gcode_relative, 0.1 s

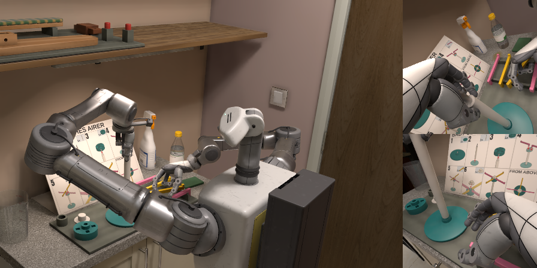R 489 -174 94, -10 64 -76, 99 15 0, 44, tips 14 21 134, 26 81 135, 6 81 135, -11 43 71. L 559 -49 260, 0 0 -100, -71 71 0, 17, tips 16 -32 134, 26 -66 134, 6 -65 134, -11 -45 63. Base. Camera -482 1005 922, 53 -77 -36, -80 -59 8

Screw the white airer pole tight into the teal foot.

T1 G91 G1 X0.0 Y0.0 Z0.0 A0.0 B0.0 C0.0 S44.0
T2 G91 G1 X-0.4 Y-0.3 Z0.0 A0.0 B0.0 C9.9 S17.5
T2 M100 (thumb) -0.1 1.5 -0.3
T2 M100 (index) 0.1 -1.6 0.1
T2 M100 (middle) 0.0 -2.0 0.0
